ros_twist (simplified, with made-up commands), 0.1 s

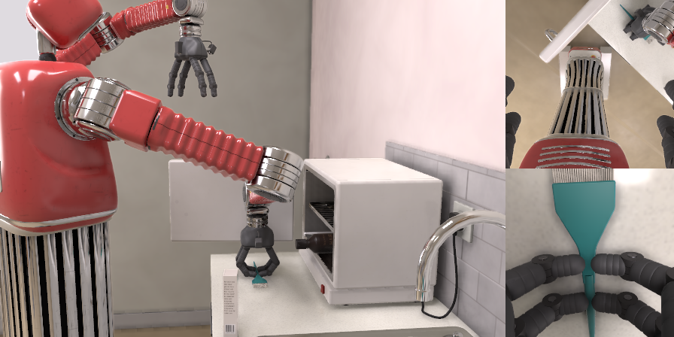R 474 -218 -2, 0 0 -100, -75 66 0, 4, tips 18 -11 129, 18 9 130, -18 9 130, -18 -9 130. L 398 -35 508, 0 0 -100, 0 -100 0, 126, tips 18 74 147, 18 -74 147, -18 -74 147, -18 74 147. Camera -431 -1082 506, 71 69 -16, 70 -72 0

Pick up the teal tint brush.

right_twist: {linear: {x: 0.002, y: -0.001, z: 0.039}, angular: {x: 0.00, y: 0.00, z: 0.00}}
right_gripper: {position: 0.000}
right_thumb: {thumb_x: 0.000, thumb_y: 0.000, thumb_z: 0.000}
right_index: {index_x: 0.000, index_y: 0.000, index_z: 0.000}
right_middle: {middle_x: 0.000, middle_y: 0.000, middle_z: 0.000}
right_ring: {ring_x: 0.000, ring_y: 0.000, ring_z: 0.000}
left_twist: {linear: {x: 0.000, y: 0.000, z: 0.000}, angular: {x: 0.00, y: 0.00, z: 0.00}}
left_gripper: {position: 0.126}
left_thumb: {thumb_x: 0.000, thumb_y: 0.000, thumb_z: 0.000}
left_index: {index_x: 0.000, index_y: 0.000, index_z: 0.000}
left_middle: {middle_x: 0.000, middle_y: 0.000, middle_z: 0.000}
left_ring: {ring_x: 0.000, ring_y: 0.000, ring_z: 0.000}
